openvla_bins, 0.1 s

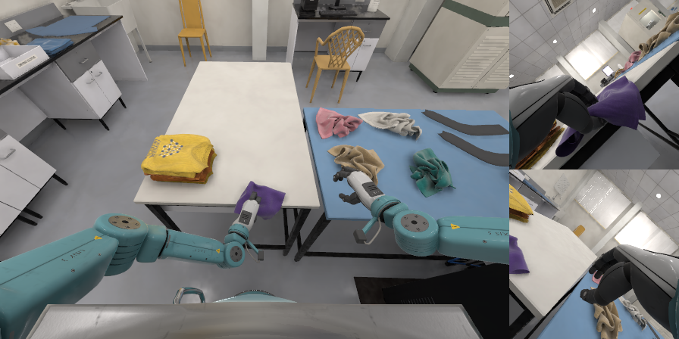R 262 54 575, -11 15 98, -18 -98 13, 36, tips 15 21 124, 21 72 125, 4 72 125. L 7 132 711, 21 -8 97, -22 97 12, 17, tips 16 -30 123, 21 -61 124, 4 -64 124. Base. Head 0 52. Camera 1448, 0 -62 -79

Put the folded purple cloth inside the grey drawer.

128 128 128 128 128 128 95 128 128 128 128 128 128 128 128 128 129 125 126 128 128 128 50 128 128 128 128 128 128 128 128 128 128 128 128 128 128
